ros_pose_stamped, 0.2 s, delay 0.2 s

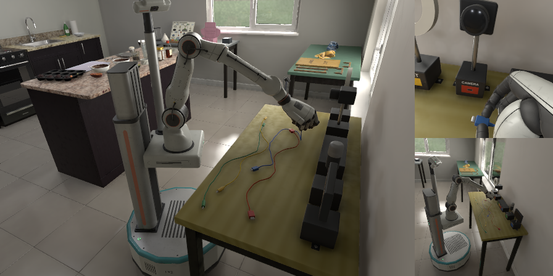R 713 4 52, 24 35 -90, 81 -58 -1, 3, tips 24 48 154, 26 81 157, 9 64 89, -15 61 79, -31 60 72. Base. Camera 325 -1231 681, -7 87 -49, 100 6 -4
pose: {position: {x: 0.7126, y: 0.0036, z: 0.0517}, orientation: {x: -0.869, y: -0.444, z: -0.193, w: 0.105}}
gripper: {position: 0.0029}
thumb: {thumb_x: 0.0244, thumb_y: 0.0483, thumb_z: 0.1541}
index: {index_x: 0.0256, index_y: 0.0814, index_z: 0.1566}
middle: {middle_x: 0.0091, middle_y: 0.0636, middle_z: 0.0892}
ring: {ring_x: -0.0146, ring_y: 0.0606, ring_z: 0.0792}
little: {little_x: -0.0313, little_y: 0.0596, little_z: 0.0721}
base: {forward: 0.0000, left: 0.0000, turn_left: 0.000}

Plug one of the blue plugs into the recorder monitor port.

pose: {position: {x: 0.7037, y: -0.0435, z: 0.0493}, orientation: {x: -0.922, y: -0.322, z: -0.201, w: 0.071}}
gripper: {position: 0.0000}
thumb: {thumb_x: 0.0255, thumb_y: 0.0591, thumb_z: 0.1494}
index: {index_x: 0.0276, index_y: 0.0704, index_z: 0.1507}
middle: {middle_x: 0.0091, middle_y: 0.0635, middle_z: 0.0896}
ring: {ring_x: -0.0149, ring_y: 0.0611, ring_z: 0.0789}
little: {little_x: -0.0306, little_y: 0.0595, little_z: 0.0721}
base: {forward: 0.0000, left: 0.0001, turn_left: 0.000}
